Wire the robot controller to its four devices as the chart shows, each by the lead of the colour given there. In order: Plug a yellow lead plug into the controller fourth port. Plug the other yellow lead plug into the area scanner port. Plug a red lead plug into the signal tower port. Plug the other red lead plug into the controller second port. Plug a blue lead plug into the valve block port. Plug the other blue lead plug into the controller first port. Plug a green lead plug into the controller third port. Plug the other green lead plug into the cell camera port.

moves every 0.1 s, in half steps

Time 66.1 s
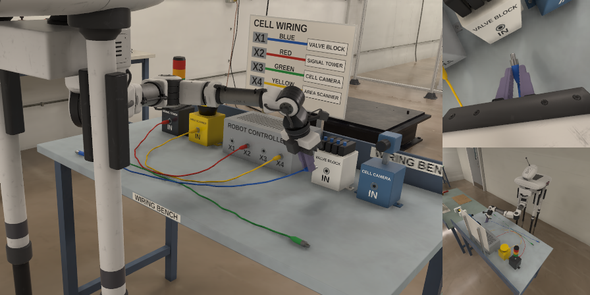C519 R574623574535590526561499421013e467574589

R521530540500468500500
R519530534502476499500
R513524521502484499500
R507510508
hold
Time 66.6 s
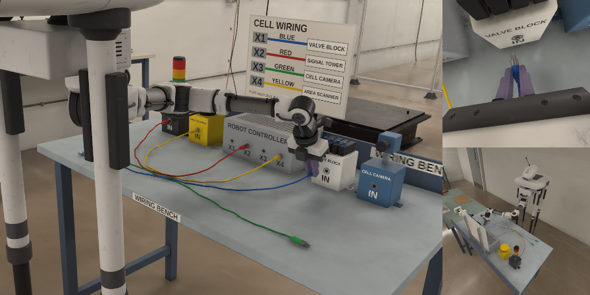C519 R578630581529590533575500434013e472577586

hold
hold
R511502501
R519504500
R523504501
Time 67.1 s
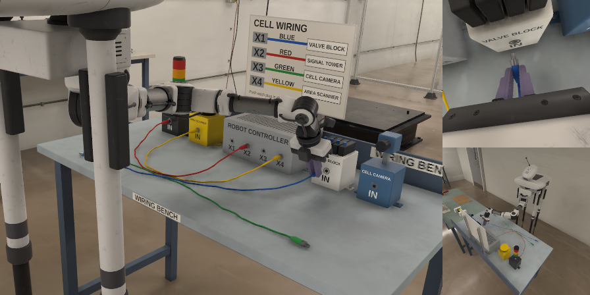C519 R580630581529590533575500434013e474577585

R522504504e518492492
R518502509
R512500511
R509500510
R509500510
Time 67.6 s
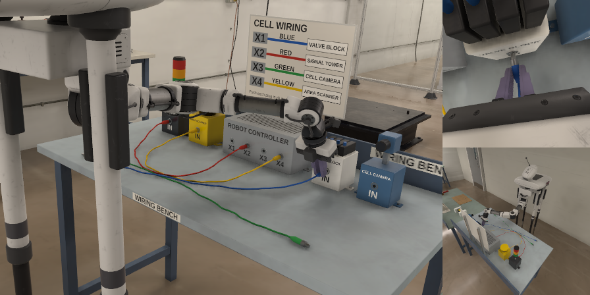C519 R584631584529590533575500434013e478576584

R509498510
R507500510
R510500512
R511500513
R513500515
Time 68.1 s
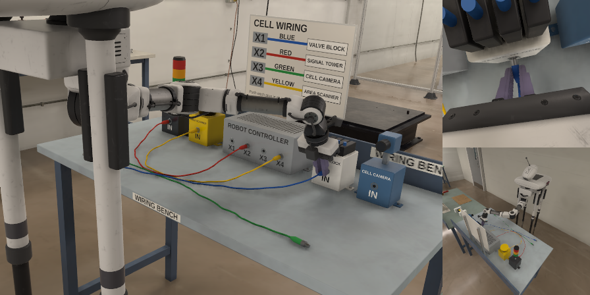C519 R586630585528590532575500434013e479576583

R514500517
R512500513
R510500512
hold
hold
R503500503
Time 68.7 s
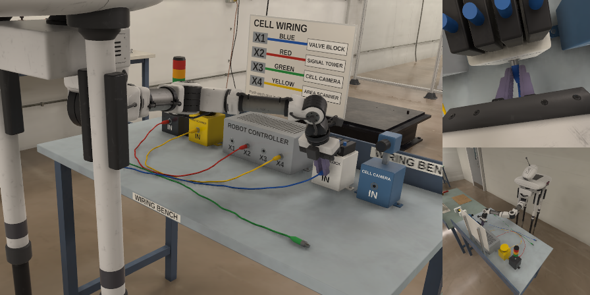C519 R586630586528591532575500434013e480576583

R497500499
R497500497
R497500497500500500500
hold
hold
R500500500500500500500
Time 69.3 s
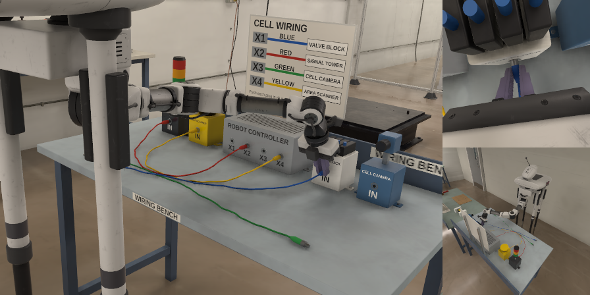C519 R586631586529590533575500434013e479577583

hold
hold
hold
R500500500500500500519
hold
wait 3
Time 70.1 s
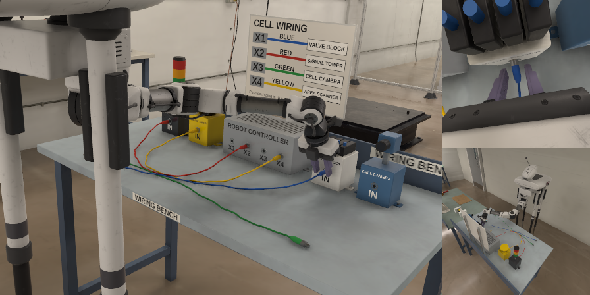C519 R586631586530590533575500434032e479577583

hold
R494490495
R484468488499498503500
R468454485499494503500
R446450490500486500500
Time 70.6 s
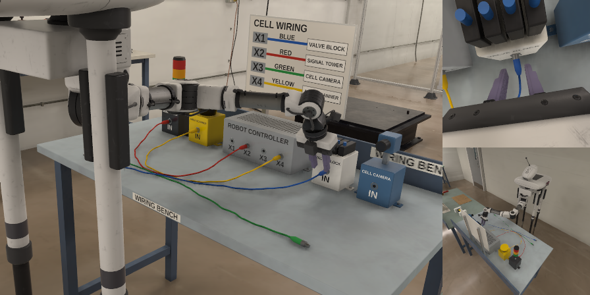C519 R583625584528590533576500436032e477574585

R427460502500478500500e451478524
R409478516500474500500
R396492524501472502500
R393500527499470503500e421506521
R392502530498470501500e417504518
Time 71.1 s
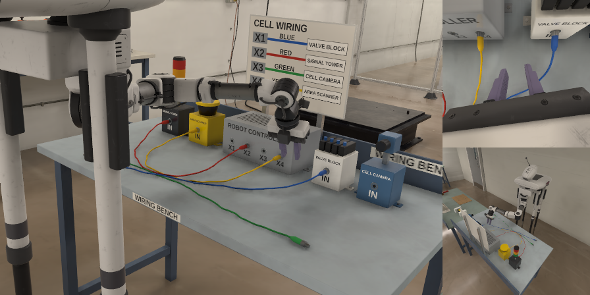C519 R558619588520590539590500456032e459573591

R392502530500470500500e416504514
R392502530501470502500e417506509
R392502530499472503500e418504505
R391502528499472503500
R391500528501470502500e413494496
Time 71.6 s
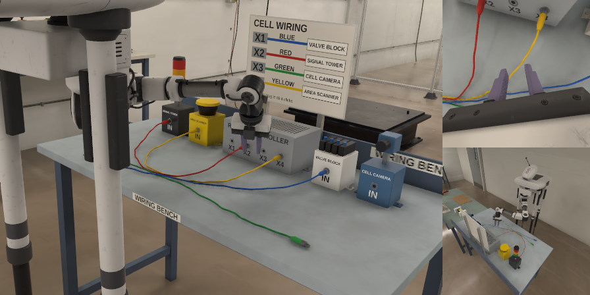C519 R529619596509590543598500481032e435574593

R391500528500470500500e412468494
R391502528498470501500e408472489
R391502528499470503500e412490481
R393502525501470502500e414468479
R393500525501472502500e414462473
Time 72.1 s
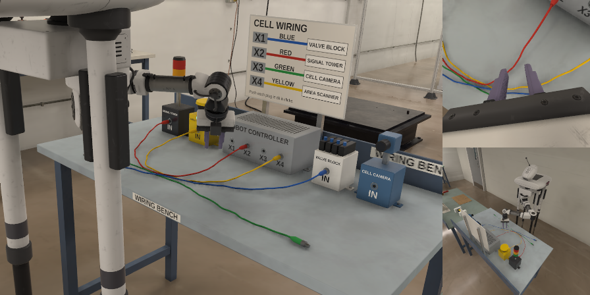C519 R499619604497590544600500509032e411568589

R393498527498472501500e414482466
R393500527498470501500e415496462
R395502525500470500500e422500457
R395500527501472502500e425498454
R395500527501472502500e428498451
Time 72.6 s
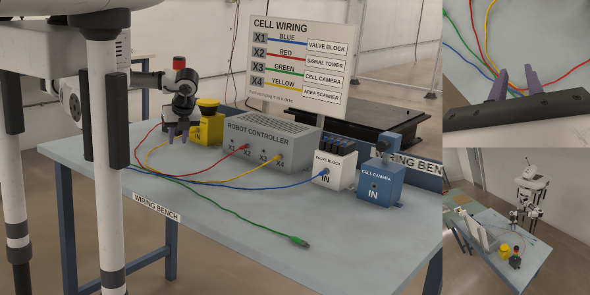C519 R470619611485590541594500535032e388565578

R395500525500472500500e433498448
R395500525500470500500e437498446
R393498525500470500500e443496446
R395498527499472503500
R395500527499472503500
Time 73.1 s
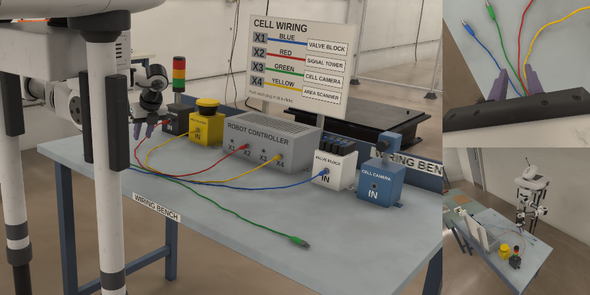C519 R441619618474590535581500559032e371565564

R395502525500472500500e461500449
R396506522500472500500e464500451
R396512524500470500500e470502457
R401518525500472500500e476506464
R410524522501474502500e482512470
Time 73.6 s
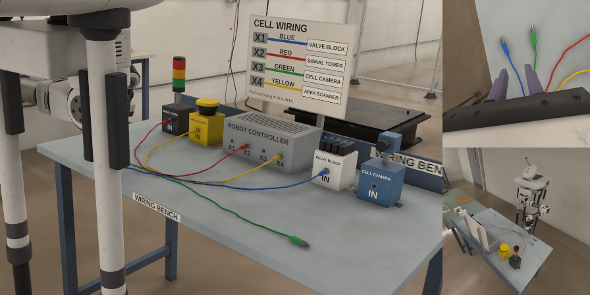C519 R412622625466591526562500579032e362566551

R424530518501478502500e486516477
R439532513500482500500e491512484
R457528509500486500500
R478514505
hold
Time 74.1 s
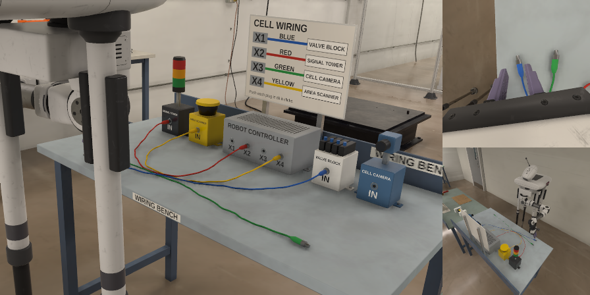C519 R398629629462590521549501587032e360569548

hold
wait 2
R500502500
R500504500
hold
hold
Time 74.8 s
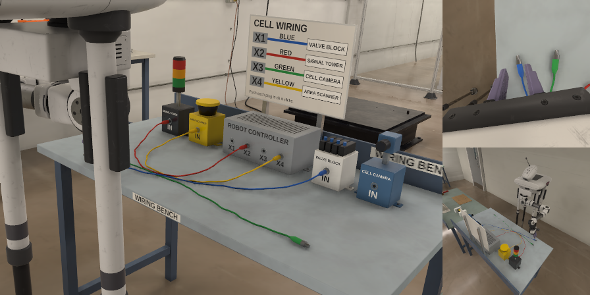C519 R398629628462590521549501587032e360569548

hold
R499520503
R499542504500498500500
R499550504
R501548502
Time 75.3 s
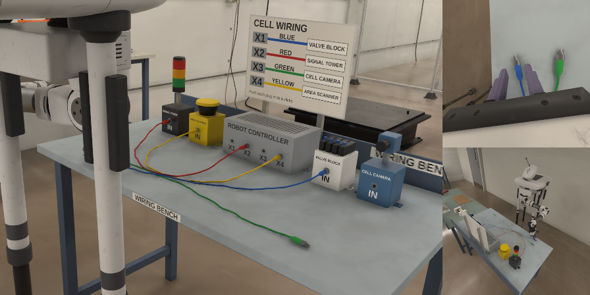C519 R398637629462590520549501587032e360574548

R499538503e502514499
R500530500
R500516500
hold
hold
R500500500502500499468
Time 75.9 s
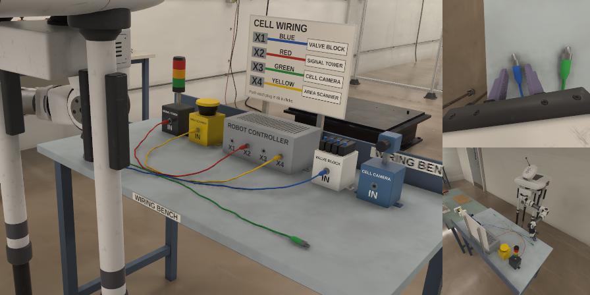C519 R398643629462590520549501587032e361576548

hold
R500500500500500500500
hold
hold
hold
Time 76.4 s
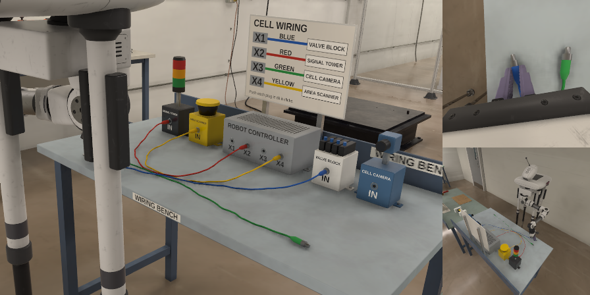C519 R398643629462590521549500587013e361577548

hold
hold
R500488500500502500500
R502466499500506500500
R503452501500516500500
R505452503500528500500e489466485
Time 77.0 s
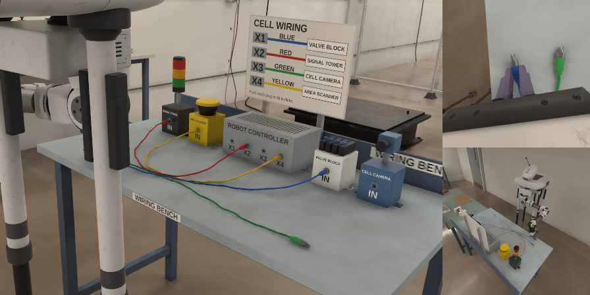C519 R398637629464590523554500584013e360574547

R509456503500534500500e488464483
R514460504500536500500e488468483
R521462506500538500500
R529464506500538500500
R535470506500538500500
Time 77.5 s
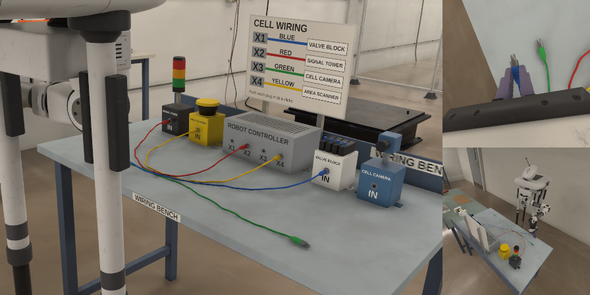C519 R403625631473590534579500561013e357566543

R539478504499538498500
R544486505500538500500e501488502
R546490507500536500500e502490506
R548494506500536500500e502496508
R548498506499538498500e504502505
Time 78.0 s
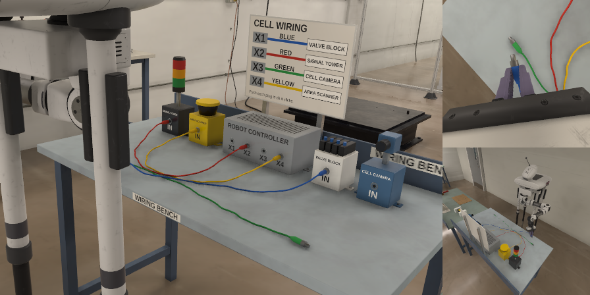C519 R415622632487590541596501530013e358564544

R548500506499538498500e504502507
R549500503502538499500e505502509
R549500503502538499500e505502509
R547500504500536500500
R547500504500536500500
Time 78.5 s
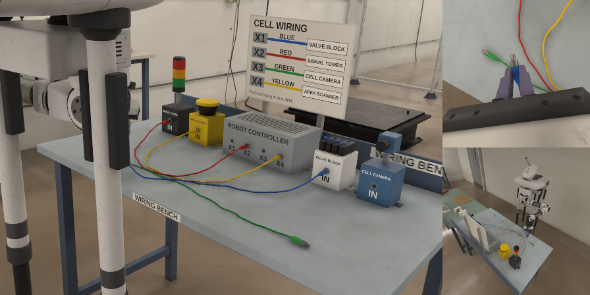C519 R428622633502590543600501494013e359564547

R547500504499538498500
R547500502499538498500
R547500502500536500500e510498518
R549500502500538500500e512496519
R549498502500538500500
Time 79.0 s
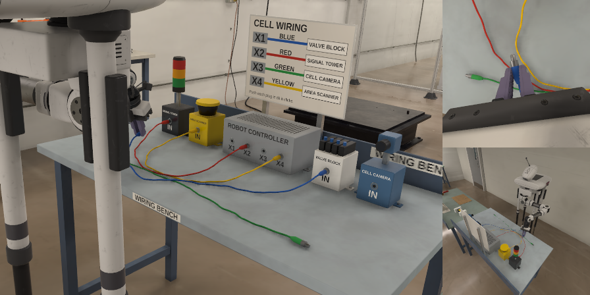C519 R441622634517590539591500459013e362565551

R547498502501536497500
R547500502502536499500
R559500502500530500500
R580500506500518500500e540494553
R595500508500508500500
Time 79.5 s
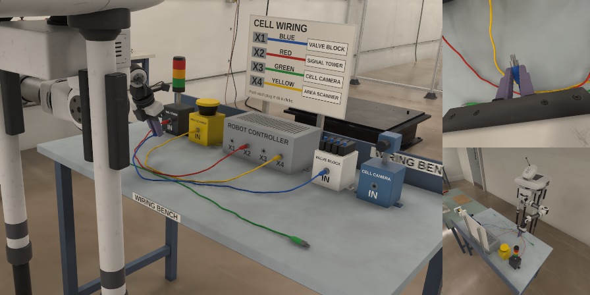C519 R458622635528590533576500435013e368566560

R603500508
R607498508
R608500510e579496565
R606502511e580494561
R603506514
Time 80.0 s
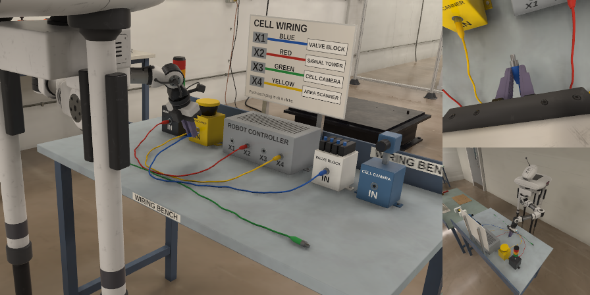C519 R487622637528590532575500434013e388565578

R591516517
R576526522
R554534525
R535534525e538514515
R520524517
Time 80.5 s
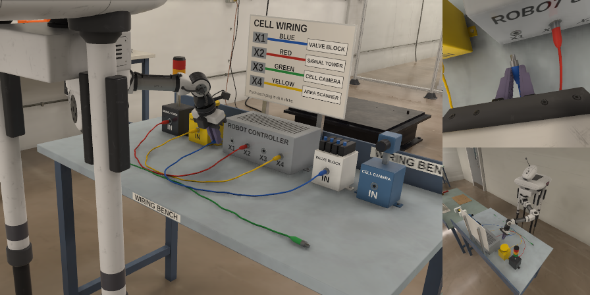C519 R505629643528590532575500434013e405570587

R508510506
hold
R498500501
hold
hold
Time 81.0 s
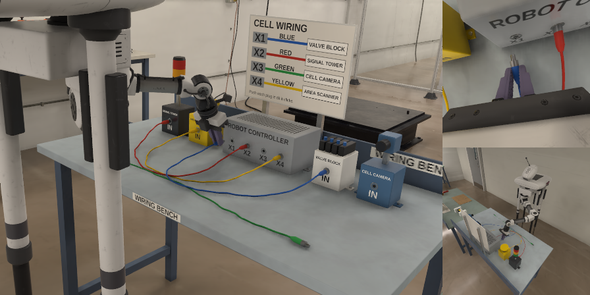C519 R506630644528590533575500434013e406570588

R509502501
R520502504
R523504507
R521504508
R516502510
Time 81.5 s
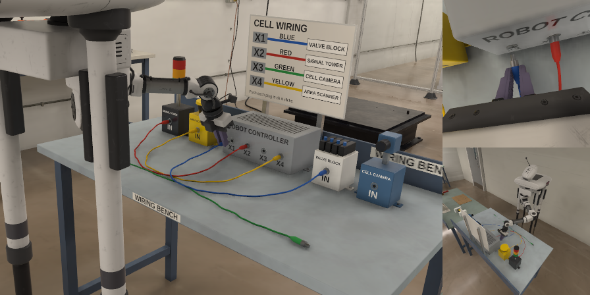C519 R511631645528590533575500434013e411571589

R514498510
R509498510
R507500508
R509500510
R509500510
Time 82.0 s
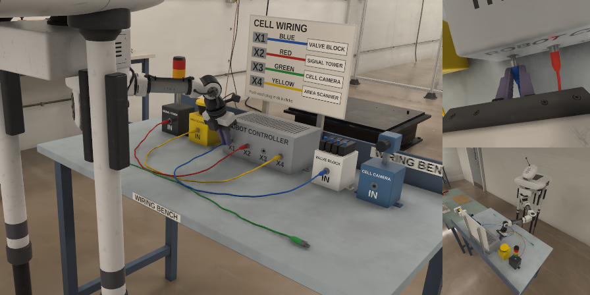C519 R514631648528590532575500434013e414571590

R508500512
R511500513
R511500515
R511502515
R511502513
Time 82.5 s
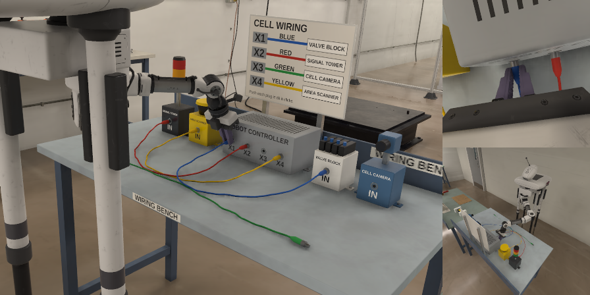C519 R515631649528591532575500434013e417572591

hold
hold
R501502504e496494499
R495502497
hold
R497500497
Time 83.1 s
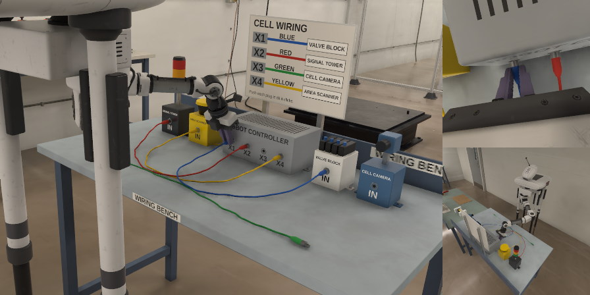C519 R515631649529590533575500434013e416571591

R497500497
hold
R500500500500500500500
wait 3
R498500501500500500519
hold
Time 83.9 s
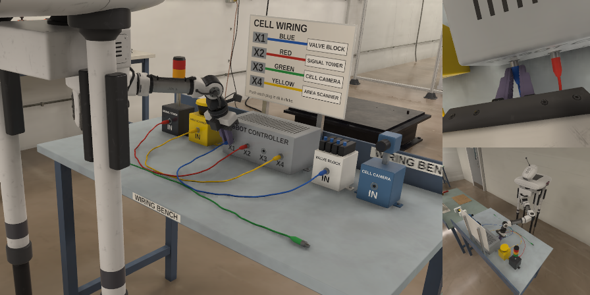C519 R515631649529590533575500434013e416571591

hold
hold
R499498498
R493482490498498501500
R480462483498496501500
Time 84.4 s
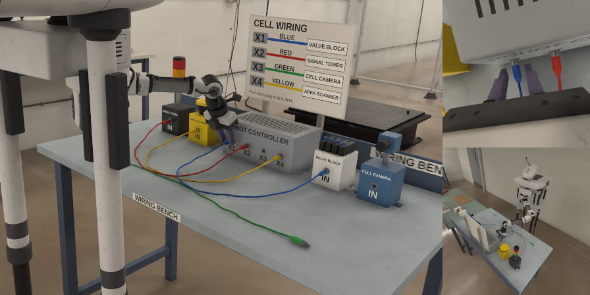C519 R514630648528590533576500435032e415570591

R460452481500486500500
R441454485500474500500
R424468490500466500500e448470483
R415484497498462501500e445476479
R410494501499462503500e447488477
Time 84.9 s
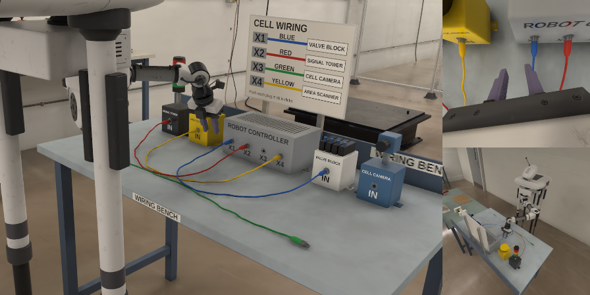C519 R497620645520590539589500455032e402563586

R408500502501464502500e450494476
R406502502500464500500e447494472
R408502502498462501500e451492471
R408500502498462501500
R408500502500464500500
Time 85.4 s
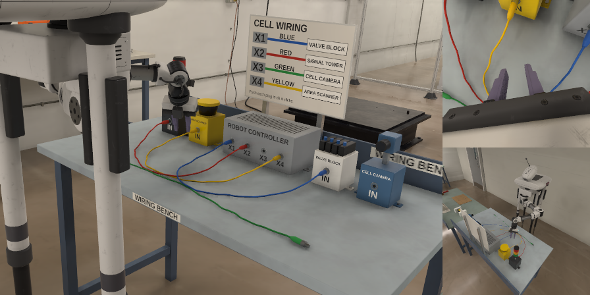C519 R472620646505590543599500489032e388562578

R408498500500464500500
R408502500499462503500e462494472
R408502500499462503500e463492470
R408502500500464500500e466494471
R410502499500464500500e465500467
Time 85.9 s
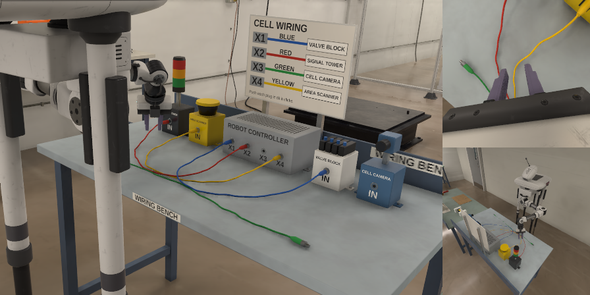C519 R447620646490590542597500524032e377562570

R408502500500462500500e470498472
R410512499498462501500e473504473
R410512501501464502500e475502474
R413524498501464502500e478512476
R418528499500464500500e481516479
